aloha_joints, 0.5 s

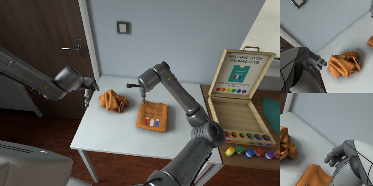R joints 62 53 -32 102 -124 93 -137, 648 -184 235, -1 0 -100, 100 7 -1, 75, tips 11 6 134, 25 98 136, 6 98 135, -11 100 131. L joints 150 41 -146 134 62 -30 126, 557 76 277, 0 0 -100, -100 0 0, 104, tips 9 10 133, 25 -112 135, 6 -113 135, -11 -113 131. Torso joints 633. Base. Camera 25 -223 863, 71 7 -70, 13 -99 4
[2.626, 0.716, -2.551, 2.342, 1.078, -0.532, 2.197, 1.00, 0.009, 0.010, 0.133, 0.025, -0.112, 0.135, 0.006, -0.113, 0.135, -0.011, -0.113, 0.131, 1.088, 0.920, -0.564, 1.787, -2.163, 1.631, -2.385, 0.73, 0.011, 0.006, 0.134, 0.025, 0.098, 0.136, 0.006, 0.098, 0.135, -0.011, 0.100, 0.131, 0.633, 0.000, 0.000, 0.000]

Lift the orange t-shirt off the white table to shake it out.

[2.624, 0.718, -2.550, 2.343, 1.074, -0.533, 2.200, 1.00, 0.009, 0.010, 0.133, 0.025, -0.112, 0.135, 0.006, -0.113, 0.135, -0.011, -0.113, 0.131, 1.137, 0.712, -0.656, 1.547, -2.302, 1.515, -2.450, 0.77, 0.010, 0.003, 0.134, 0.025, 0.099, 0.135, 0.006, 0.099, 0.135, -0.011, 0.100, 0.131, 0.634, 0.000, 0.000, 0.000]
